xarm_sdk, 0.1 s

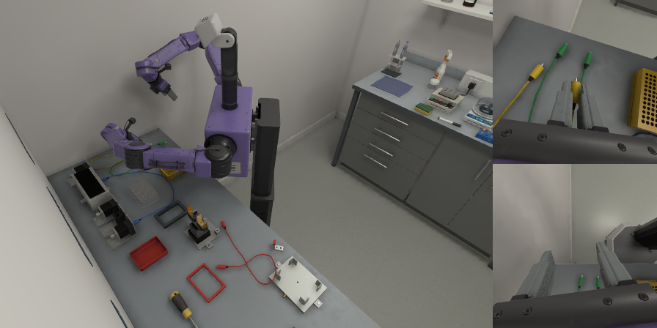R 380 -284 1128, -30 -41 -86, -80 60 0, 60. L 490 -109 941, -41 -54 -74, -80 61 -1, 14. Base. Camera -53 1027 1933, 2 -72 -69, -100 -5 3
right.set_servo_cartesian([379.9, -283.8, 1128.5, -179.8, -31.0, -126.7])
right.set_gripper_position(547)
left.set_servo_cartesian([490.1, -109.4, 940.5, -179.4, -42.6, -127.7])
left.set_gripper_position(122)
base.move(0.0, 0.0, 0.0)

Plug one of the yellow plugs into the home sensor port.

right.set_servo_cartesian([415.8, -261.2, 1091.7, -179.9, -31.0, -126.1])
left.set_servo_cartesian([472.6, -53.4, 984.6, -179.9, -43.1, -127.6])
left.set_gripper_position(0)
base.move(0.1, 0.0, 0.0)
